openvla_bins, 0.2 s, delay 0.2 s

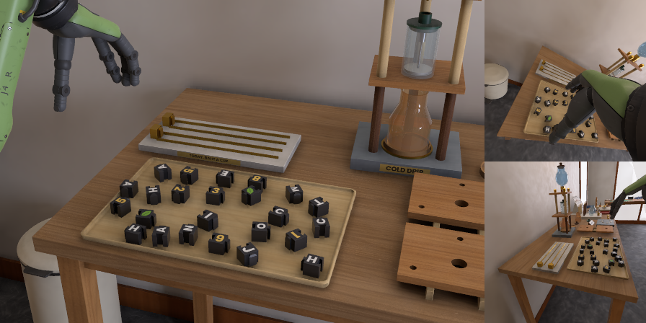R -214 -103 894, -1 87 49, 55 -41 73, 96, tips 15 -12 123, 21 106 124, 4 106 125, -13 107 122. Base. Camera 596, 0 -87 -49

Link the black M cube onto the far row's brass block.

128 128 128 128 128 128 255 128 128 128 128 128 128 128 128 128 128 128 128 165 128 132
